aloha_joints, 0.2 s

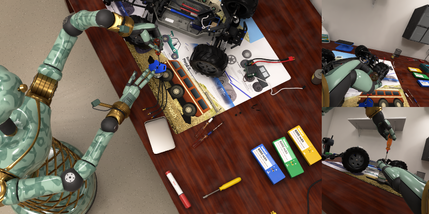R joints 87 -22 89 60 74 14 -131, 333 320 775, -21 69 -69, 58 66 48, 25, tips 46 87 63, 22 120 81, 4 129 85. L joints 159 82 69 95 -99 -83 96, 412 391 961, 70 -45 -56, -45 -88 15, 0, tips 13 -35 103, 15 -42 103, 6 -39 51. Torso joints 421. Camera 682 -334 2443, -13 34 -93, 95 31 -2
[2.780, 1.423, 1.207, 1.656, -1.721, -1.454, 1.670, 0.00, 0.013, -0.035, 0.103, 0.015, -0.042, 0.103, 0.006, -0.039, 0.051, 1.524, -0.391, 1.553, 1.051, 1.290, 0.246, -2.292, 0.31, 0.046, 0.087, 0.063, 0.022, 0.120, 0.081, 0.004, 0.129, 0.085, 0.421]

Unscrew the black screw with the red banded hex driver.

[2.674, 1.406, 1.302, 1.750, -1.864, -1.531, 1.890, 0.00, 0.017, -0.066, 0.084, 0.020, -0.017, 0.088, 0.005, -0.038, 0.053, 1.526, -0.396, 1.551, 1.044, 1.306, 0.247, -2.302, 0.29, 0.046, 0.087, 0.063, 0.022, 0.120, 0.081, 0.003, 0.126, 0.089, 0.420]
